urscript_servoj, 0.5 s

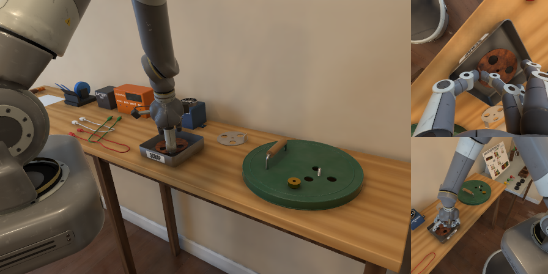R joints -17 38 27 119 -35 23 -10, 431 352 927, 6 19 -98, 34 92 20, 0, tips 0 -12 174, 30 94 177, 0 9 177, -30 98 176. Torso joints 850. Camera 146 -482 1379, 39 81 -44, 88 -47 -8
servoj([-0.2978, 0.6614, 0.4692, 2.0707, -0.6188, 0.3928, -0.1768])
rq_move(255)
set_thumb([0.000, -0.012, 0.174])
set_index([0.030, 0.094, 0.177])
set_middle([0.000, 0.009, 0.177])
set_ring([-0.030, 0.098, 0.176])
set_torso([0.850])

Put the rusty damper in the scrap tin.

servoj([-0.3243, 0.6871, 0.4349, 2.0698, -0.6288, 0.3527, -0.1482])
set_thumb([0.000, 0.015, 0.159])
set_middle([0.000, -0.032, 0.149])
set_ring([-0.030, 0.098, 0.175])
